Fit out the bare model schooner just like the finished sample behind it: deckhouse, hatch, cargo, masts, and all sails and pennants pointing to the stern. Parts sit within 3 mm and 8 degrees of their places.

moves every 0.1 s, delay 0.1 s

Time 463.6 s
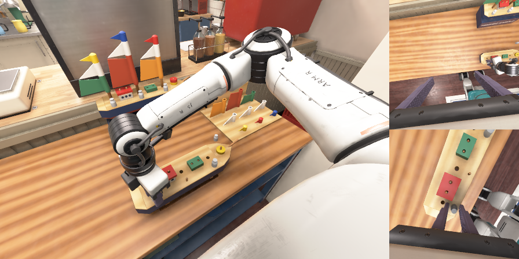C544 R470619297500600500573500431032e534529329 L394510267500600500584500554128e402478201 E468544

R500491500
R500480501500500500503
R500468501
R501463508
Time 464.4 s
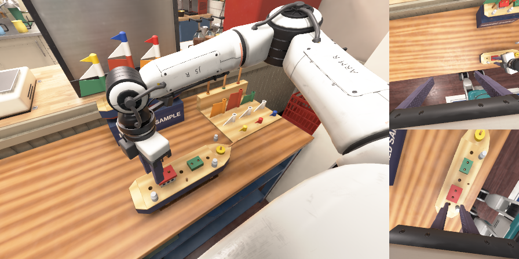C544 R472601308500600500573500431035e542520329 L394510267500600500584500554128e402478201 E468544

R512512552
R513514551
R517515550
R521515549
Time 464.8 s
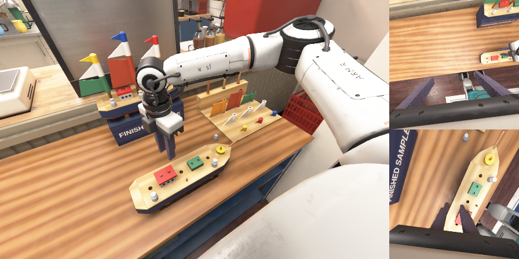C544 R479607333500600499573499431035e553526331 L394510267500600500584500554128e402478201 E468544

R526516546
R530515543e522505499
R534515539
R538514536
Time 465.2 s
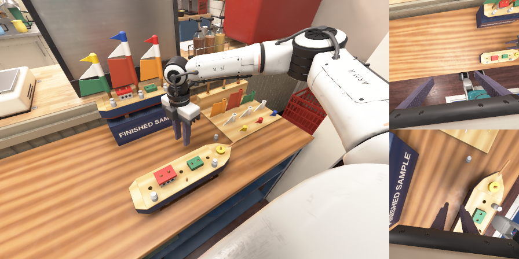C544 R490612350500600499573500431035e560529331 L394510267500600500584500554128e402478201 E468544

R542515532
R543514530
R544515529
R542515527
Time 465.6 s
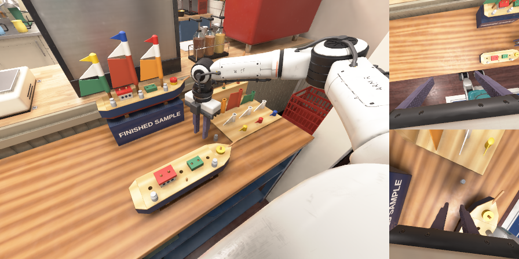C544 R508619364500600499573500431035e571532330 L394510267500600500584500554128e402478201 E468544

R538515523
R528514518
R517512510
R508508505
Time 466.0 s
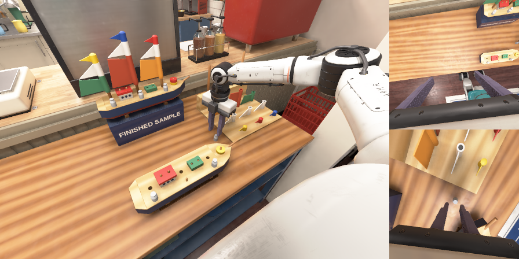C544 R523626373500600499573500431035e579537328 L394510267500600500584500554128e402478201 E468544

hold
hold
hold
hold
